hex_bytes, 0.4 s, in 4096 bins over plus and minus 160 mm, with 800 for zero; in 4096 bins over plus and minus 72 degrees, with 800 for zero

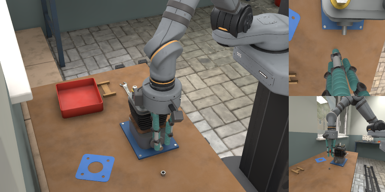R 43 734 752, 0 100 -1, 41 1 91, 26. Base. Camera 852, 0 61 80, 100 0 0

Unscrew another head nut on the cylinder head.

9A294F3E38017FFC2BCC4800800800
